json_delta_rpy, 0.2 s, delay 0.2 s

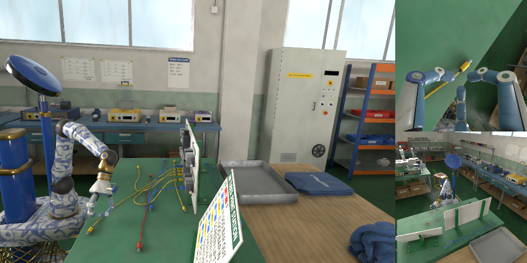R 339 -373 45, -13 -54 -83, -93 -21 29, 26, tips 0 -21 132, 18 10 132, -18 10 132. Base. Camera 631 -1290 647, 12 96 -24, 99 -12 4

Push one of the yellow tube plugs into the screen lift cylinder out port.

{"arm": {"position": {"x": -0.8, "y": -1.1, "z": -2.0}, "rotation": {"roll": -0.2, "pitch": 0.1, "yaw": -0.4}}}
